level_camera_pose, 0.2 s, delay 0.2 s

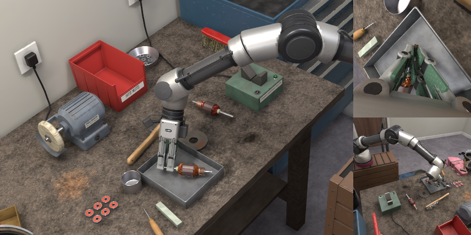R -167 1288 1191, -22 87 -45, 13 48 87, 7. Camera 2127, -7 68 73, 99 11 0
R458822548478587455513548587007

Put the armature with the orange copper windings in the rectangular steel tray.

R458823548478587455513548587028
